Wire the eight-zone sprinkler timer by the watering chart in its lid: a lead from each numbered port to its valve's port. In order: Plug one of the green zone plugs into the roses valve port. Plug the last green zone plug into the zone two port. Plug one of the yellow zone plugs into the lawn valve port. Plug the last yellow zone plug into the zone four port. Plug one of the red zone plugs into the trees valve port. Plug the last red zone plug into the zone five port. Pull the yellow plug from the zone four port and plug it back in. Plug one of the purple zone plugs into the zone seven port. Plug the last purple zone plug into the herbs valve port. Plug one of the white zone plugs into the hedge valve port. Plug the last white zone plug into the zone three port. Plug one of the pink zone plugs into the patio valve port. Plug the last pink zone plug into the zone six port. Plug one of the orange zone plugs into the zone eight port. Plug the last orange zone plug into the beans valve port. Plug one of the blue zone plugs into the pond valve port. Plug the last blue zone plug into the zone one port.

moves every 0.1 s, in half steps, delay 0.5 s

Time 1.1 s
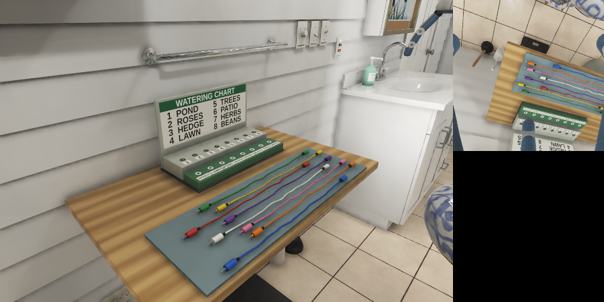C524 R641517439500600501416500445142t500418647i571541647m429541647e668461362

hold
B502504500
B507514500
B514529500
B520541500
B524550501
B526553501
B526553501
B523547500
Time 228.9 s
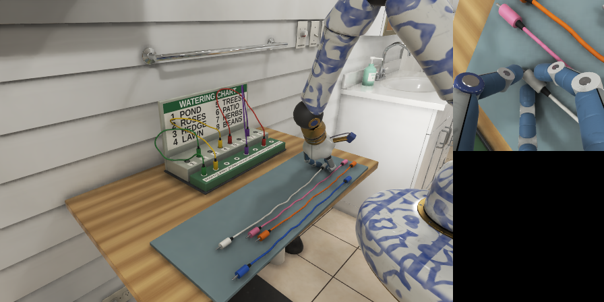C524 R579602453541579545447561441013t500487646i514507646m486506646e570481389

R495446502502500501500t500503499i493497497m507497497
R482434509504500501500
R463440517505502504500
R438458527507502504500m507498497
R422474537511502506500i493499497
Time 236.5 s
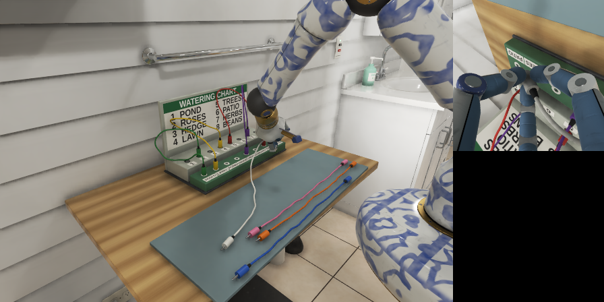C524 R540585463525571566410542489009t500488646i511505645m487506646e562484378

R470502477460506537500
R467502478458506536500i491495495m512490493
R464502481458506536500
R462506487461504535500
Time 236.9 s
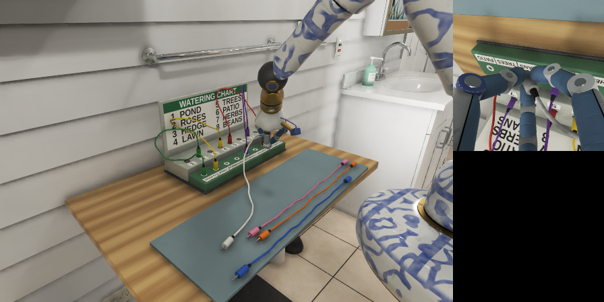C524 R534584457505589545402513484009t500488645i511504645m487506646e576476386

R458512505470502526500
R457516521482502515500
R471514517491500508500t499508496i494497497m509492494
R489508507t500506498i491497496m510496495
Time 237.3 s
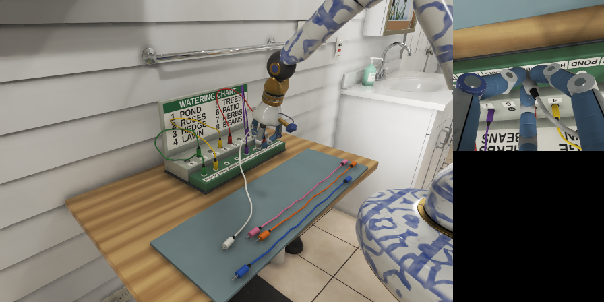C524 R527584452482596519402484490009t500488645i511504645m487506646e586475396

Ri492497496
R500500500
Ri491497495
R499500502498500499500
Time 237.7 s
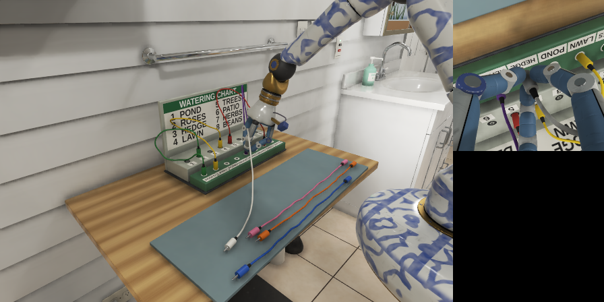C524 R518586452465594501406465497009t500488645i511504645m487506646e590480408

R493512508494500494500
R484524516489500490500
R478522520490500492500
R480510521495502496500
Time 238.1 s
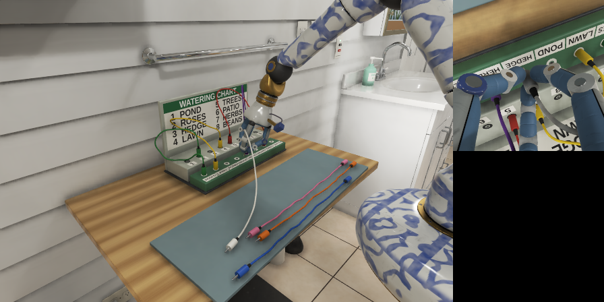C524 R516587453464593499407464497009t500488646i511504646m488507646e590482410

R483502519
R482504517500500500500
R489506513
R496508505
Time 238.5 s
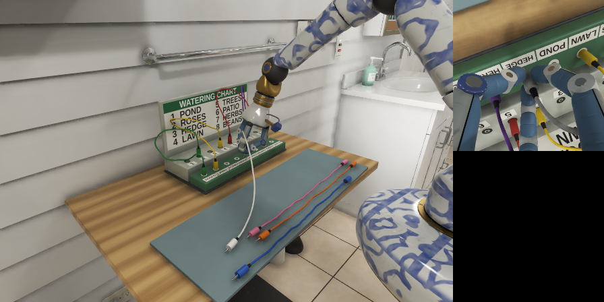C524 R514590455469595494405468499009t500488646i511504645m488507646e585488414

R500510500
R500510500
R500506500
R500504500t500507496i490496495m511493494
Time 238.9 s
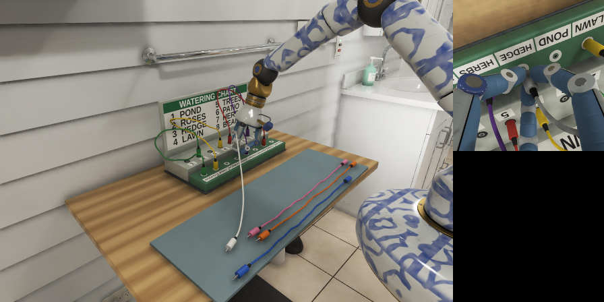C524 R511591458469595493405469500009t500488646i511504645m488507646e583491416

Rt500508496i488495494m512493493
Rt500509495i487494493m514492492
Rt500509496
hold
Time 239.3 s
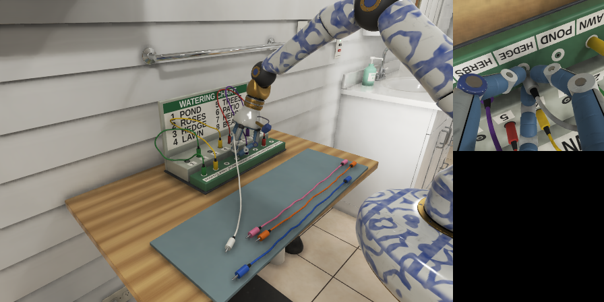C524 R510593459469595493405469500009t500488646i511505645m488507646e582492417

hold
R500510500t500511494i484492491m517490490
R500518500t500518489i476488483m525485482
R500524500t500521487i473486479m528483478
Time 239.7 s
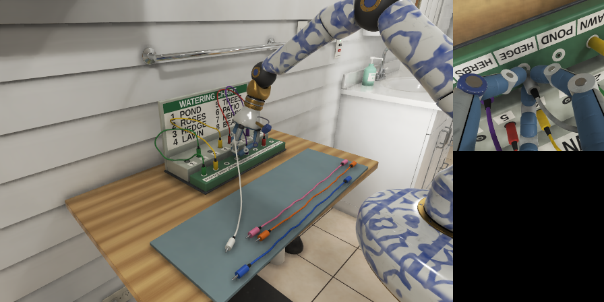C524 R510593459469595493405469500009t500489645i511505645m488507646e582492417

R498524499i473486479
R498528499
R498532499
hold
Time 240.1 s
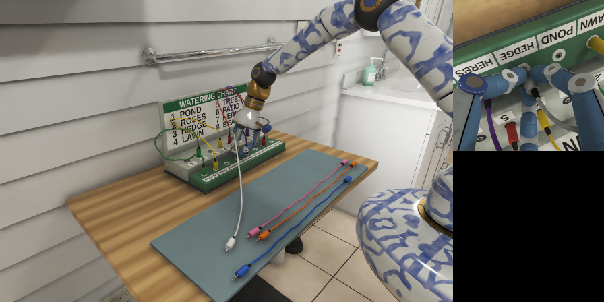C524 R510594459469595493405469500009t500489645i511505645m488508646e582492417

hold
hold
hold
Rt500515491i474493482
